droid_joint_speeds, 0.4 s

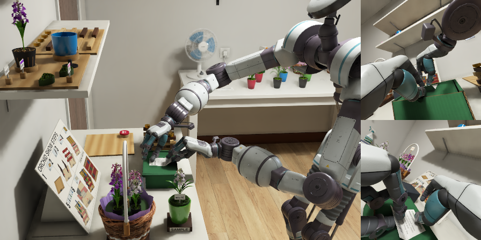R joints 72 45 -72 95 28 -17 38, 822 -76 100, 43 32 -84, 67 51 54, 22, tips 21 30 153, 22 91 155, 9 55 93. L joints 49 24 -67 104 -52 -63 102, 728 -69 91, 80 -21 -56, -60 -16 -78, 0, tips 21 -44 152, 26 -63 154, 9 -56 78. Torso joints 510. Base. Camera 1151 1483 936, -26 -88 -39, -96 28 1

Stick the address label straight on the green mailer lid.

[0.00, 0.00, 0.00, 0.00, 0.00, 0.00, 0.00, 0.67, 0.001, -0.008, 0.001, 0.000, 0.000, 0.000, 0.000, 0.000, 0.000, 0.00, 0.00, 0.01, 0.02, 0.01, -0.01, -0.02, 0.90, -0.001, 0.027, 0.003, -0.005, -0.027, 0.001, 0.000, 0.004, 0.022, 0.000, 0.000, 0.000, 0.000]
